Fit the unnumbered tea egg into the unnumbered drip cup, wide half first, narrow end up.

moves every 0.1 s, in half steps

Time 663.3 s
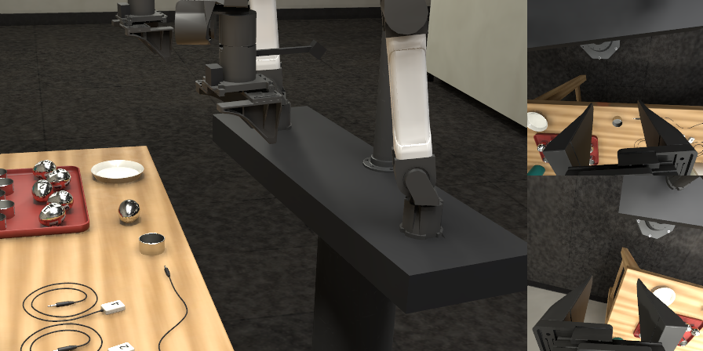C520 R450609726500600501538501408075 L505609590500600501538501408075

hold
L491504502500494500500
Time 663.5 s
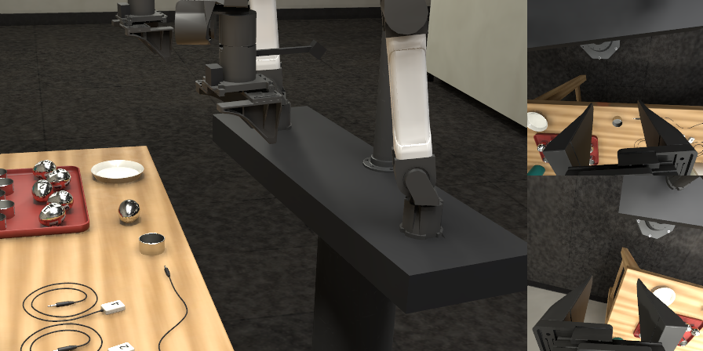C520 R450609726500600501538501408075 L505609590500600501538501408075

L480510504502486499500
L458518510503476497500
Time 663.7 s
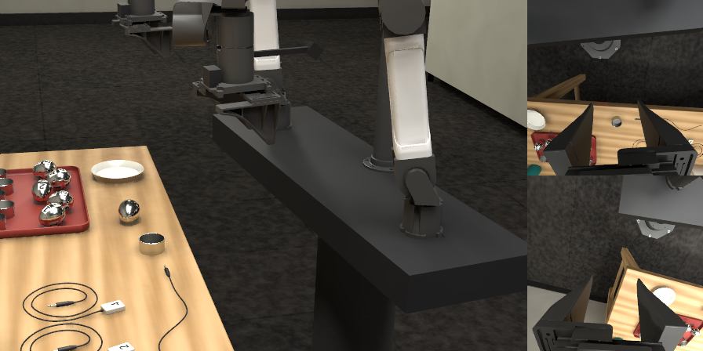C520 R450609726500600501538501408075 L504609590500600501542501409075

L438526514505468496500
L422532517507460496500
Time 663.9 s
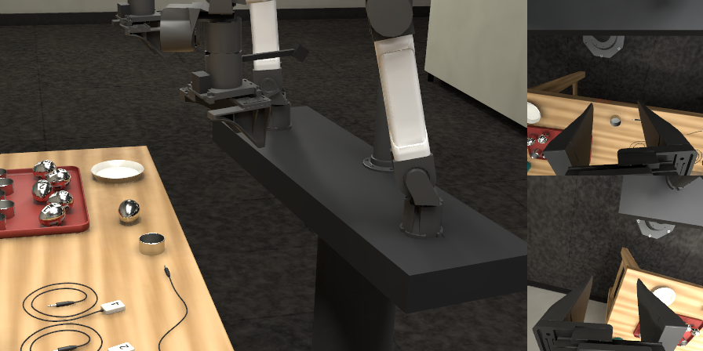C520 R450609726500600501538501408075 L498612592501600503551502414075

L413534519507458496500
L406538520507456496500
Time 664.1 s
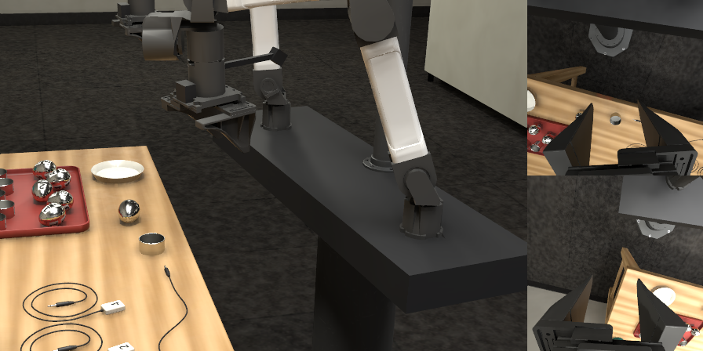C520 R450609726500600501538501408075 L491615593502600505562503421075

L400540522507456496500
L398542522507456496500
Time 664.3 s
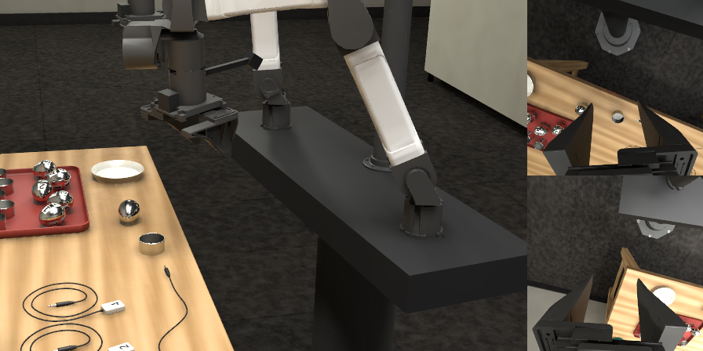C520 R450609726500600501538501408075 L482618595502600508572504430075

L398544522509456498500
L402546521509458498500
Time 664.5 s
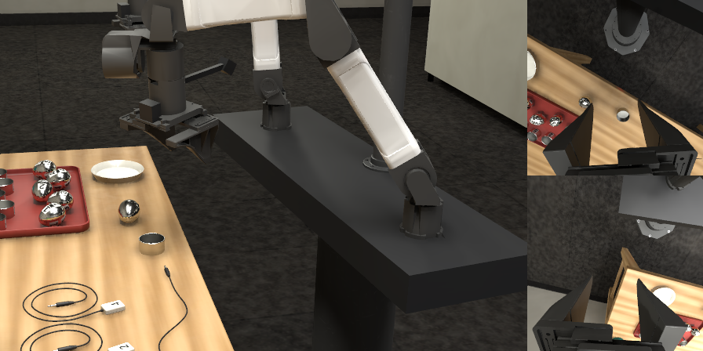C520 R450609726500600501538501408075 L473622597501599510580505440075

L408550521509458498500
L412552520507456499500
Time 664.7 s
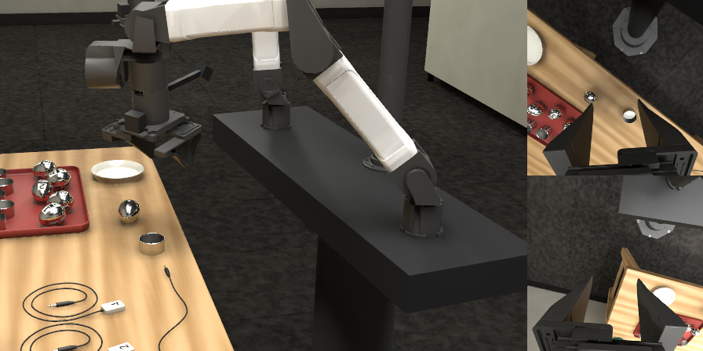C520 R450609726500600501538501408075 L465626599500599513587507451075

L419552517509456498500
L430550513509456498500
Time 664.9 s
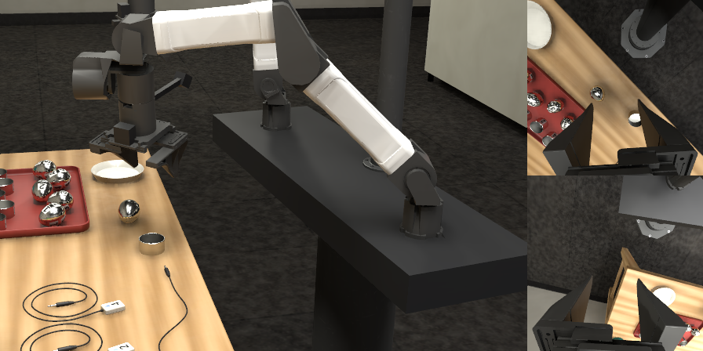C520 R450609726500600501538501408075 L459630600498599515593507463075

L438550514507458499500
L454546511507462499500
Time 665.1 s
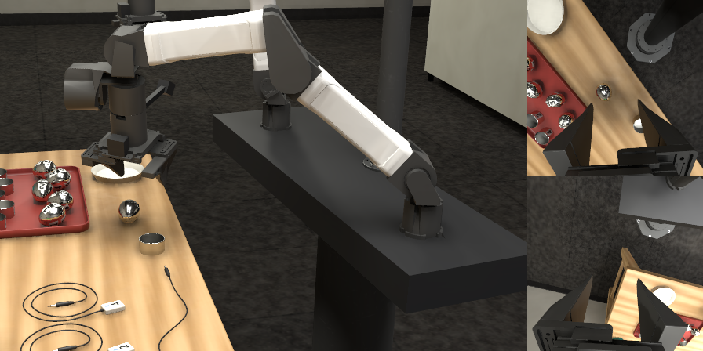C520 R450609726500600501538501408075 L454634602497599517596507474075

L467538505506466500500
L480526504504478502500
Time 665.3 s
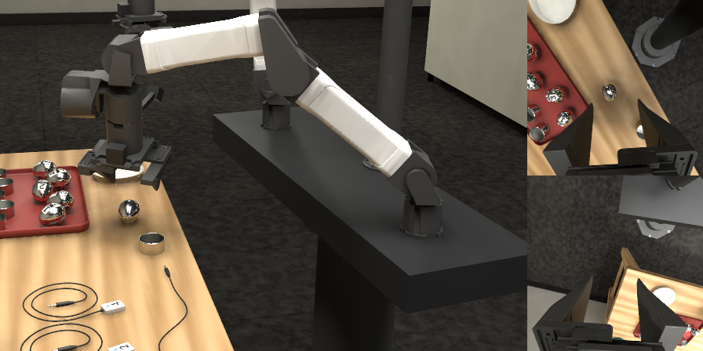C520 R450609726500600501538501408075 L451637602494598518598509484075

L491518502503486500500
L496506501503494500500
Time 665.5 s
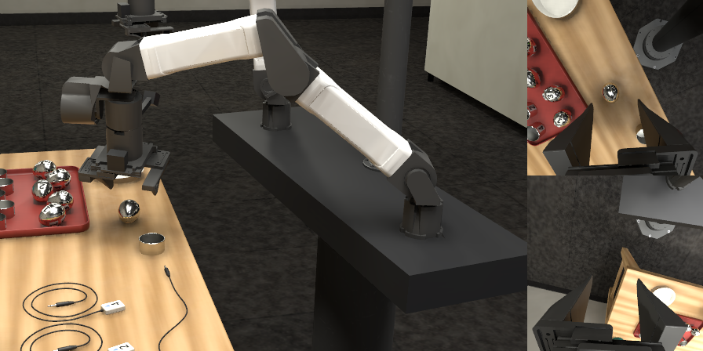C520 R450609726500600501538501408075 L450639602494598518599508487075

hold
hold
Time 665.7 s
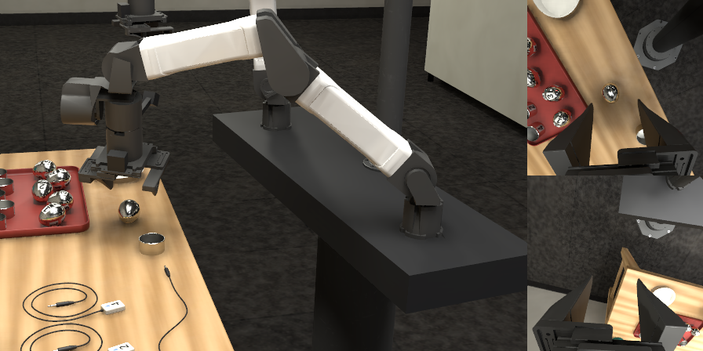C520 R450609726500600501538501408075 L450639602494598518599508487075

L489510502508494501486
L481524506517490498500
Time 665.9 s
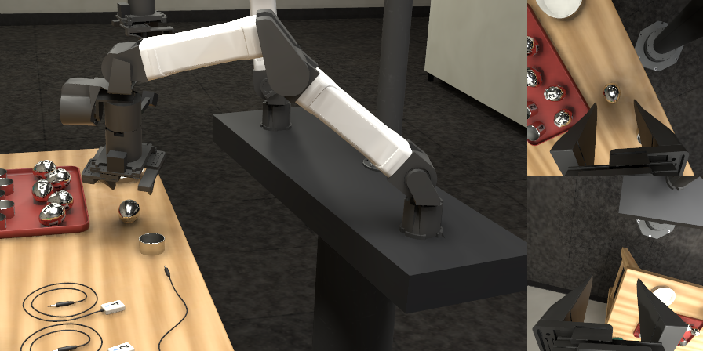C520 R450609726500600501538501408075 L449639602493598521599509489061

L481544506524488498500
L488558505524488498500
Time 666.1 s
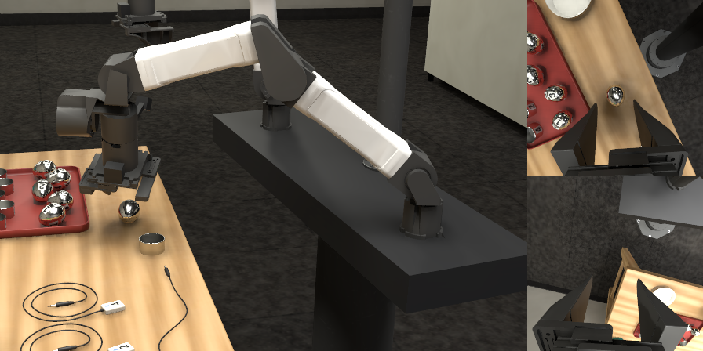C520 R450609726500600501538501408075 L447643603493596527599509493061

L495556504519490497500
L501548504
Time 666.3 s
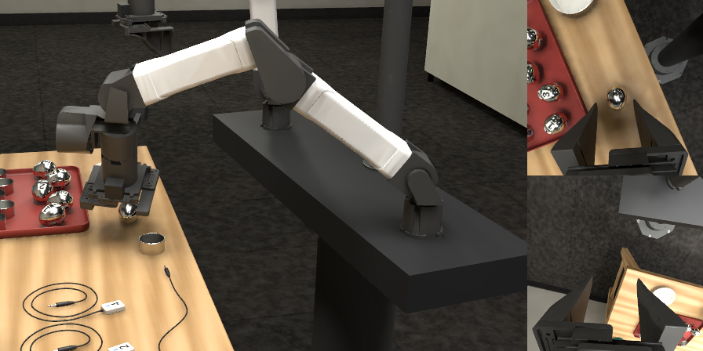C520 R450609726500600501538501408075 L447647603492594532600509496061

L501534502
L502524496
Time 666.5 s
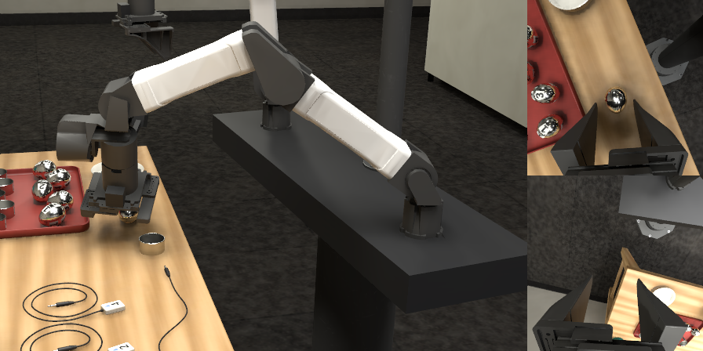C520 R450609726500600501538501408075 L447650603492594533600509497061

hold
hold
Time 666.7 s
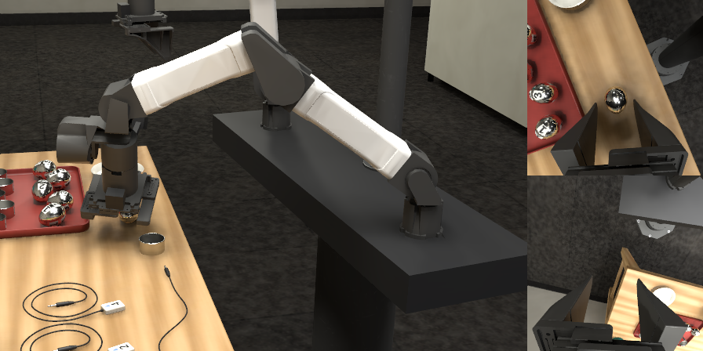C520 R450609726500600501538501408075 L447650603492594533600509497061

L503508500
L503510500
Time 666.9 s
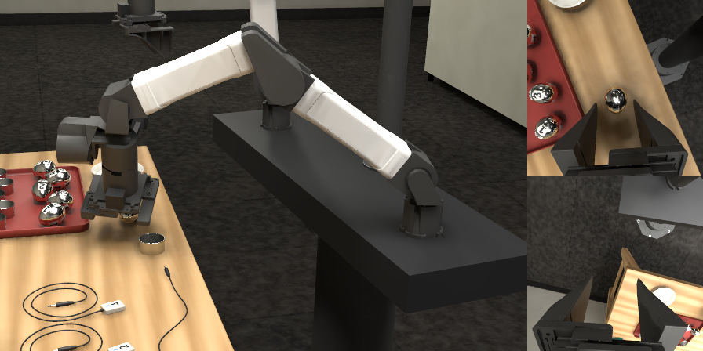C520 R450609726500600501538501408075 L447650603492594533600509497061

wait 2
L501506502
L501506504500500500500
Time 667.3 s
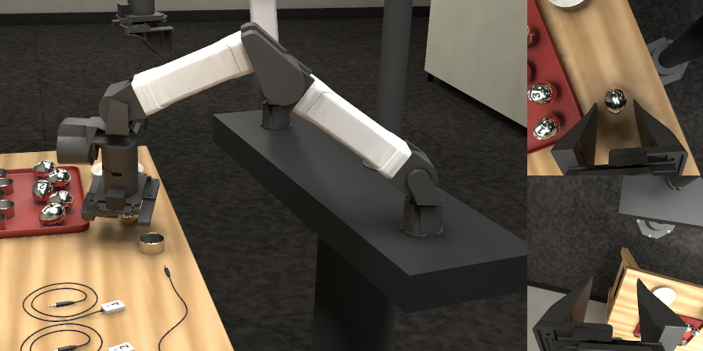C520 R450609726500600501538501408075 L447650604493594533600509496061

L503506503
hold
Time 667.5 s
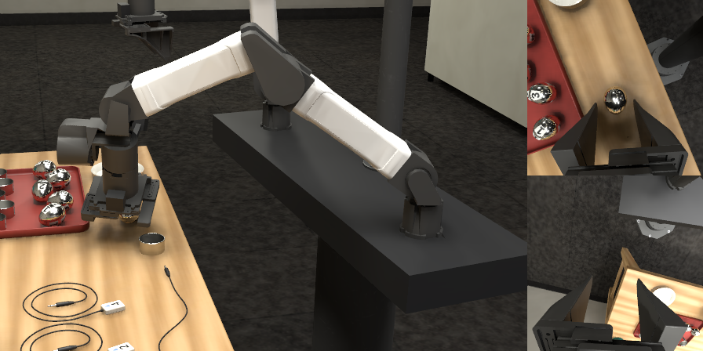C520 R450609726500600501538501408075 L447651604492594533600509496061

hold
L500498503
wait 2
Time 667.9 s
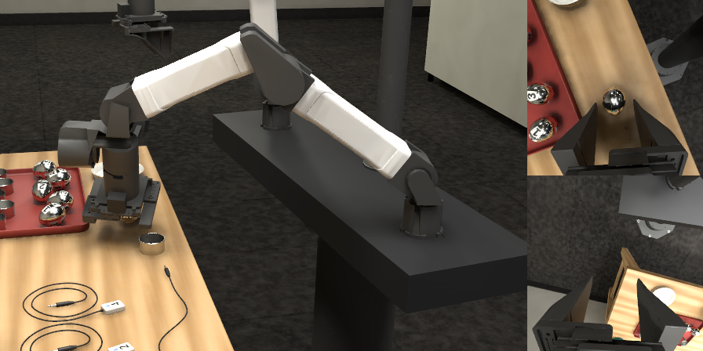C520 R450609726500600501538501408075 L448651604493594533600509497061

L498498501500500500472
hold
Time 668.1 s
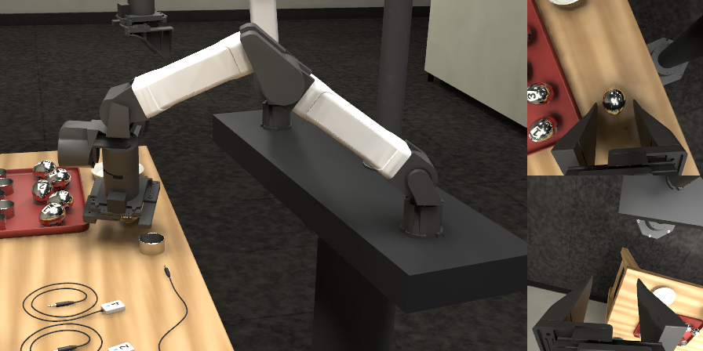C520 R450609726500600501538501408075 L448652604493594533600508497050

L498496504
hold
